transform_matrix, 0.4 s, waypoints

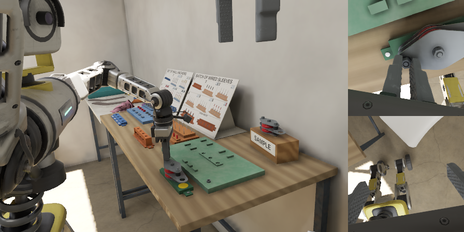R 398 -243 1310, 0 0 -100, 0 -100 0, 110. L 347 305 910, -1 1 -100, -30 -95 0, 12. Base. Camera 246 -583 1308, 15 95 -27, 98 -18 -9
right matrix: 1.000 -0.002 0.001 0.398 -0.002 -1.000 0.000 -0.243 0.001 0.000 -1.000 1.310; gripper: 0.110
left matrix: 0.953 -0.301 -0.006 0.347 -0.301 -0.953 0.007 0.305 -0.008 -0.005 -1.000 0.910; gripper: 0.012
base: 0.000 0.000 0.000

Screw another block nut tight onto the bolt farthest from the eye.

left matrix: 0.953 -0.301 -0.006 0.348 -0.301 -0.953 0.007 0.305 -0.008 -0.005 -1.000 0.910; gripper: 0.026
